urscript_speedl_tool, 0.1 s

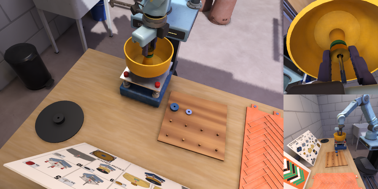R 45 404 479, 0 100 0, -63 0 -77, 31. Base. Camera 605, 2 82 58, 100 -3 0

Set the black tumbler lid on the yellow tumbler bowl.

speedl(in_tool([0.035, 0.004, 0.000, 0.01, 0.00, 2.10]), a=5)
rq_move(255)
set_base([0.000, 0.000, 0.00])
